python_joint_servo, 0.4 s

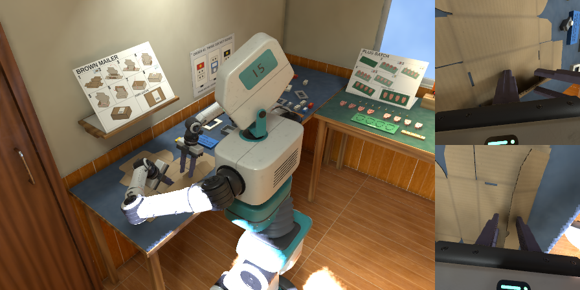R joints 96 27 -112 95 -85 56 -25, 479 -55 50, 7 22 -97, -100 0 -7, 43. L joints 66 30 -82 79 -82 56 -141, 514 19 16, 1 -59 -81, 0 -81 59, 0. Torso joints 336. Base. Camera -482 881 1167, 51 -63 -58, -79 -61 -4
right.servo_j([1.668, 0.469, -1.960, 1.660, -1.478, 0.985, -0.432])
right.gripper.move(0.043)
left.servo_j([1.156, 0.529, -1.433, 1.382, -1.430, 0.983, -2.460])
left.gripper.move(0.000)
torso.move(0.336)
base.move(0.000, 0.000, 0.000)

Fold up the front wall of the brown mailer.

right.servo_j([1.612, 0.455, -1.965, 1.588, -1.484, 0.949, -0.486])
right.gripper.move(0.042)
left.servo_j([1.136, 0.501, -1.450, 1.338, -1.444, 0.973, -2.473])
left.gripper.move(0.005)
torso.move(0.334)
